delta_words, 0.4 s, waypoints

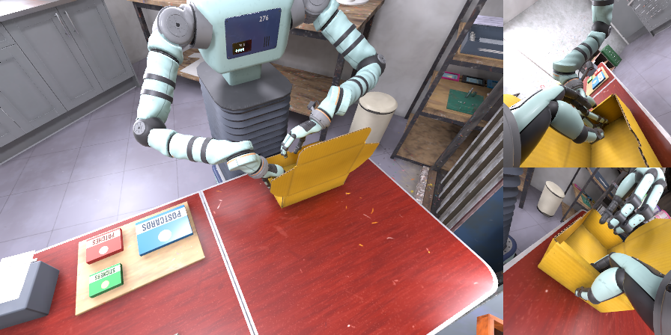R 42 608 460, 0 100 0, 97 0 25, 4, tips 13 28 105, 22 43 105, 4 46 105. L 97 526 526, -31 93 -21, 76 37 53, 40, tips 12 -13 105, 17 -66 105, 3 -66 105. Base. Camera 636, -3 75 66, 100 5 0

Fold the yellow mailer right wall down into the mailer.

R right 5 up 1 near 13 ccw 8 close 4t504521492i495488494m500495498 L right 0 close 1t500500500i500500500m500500500 B500500500
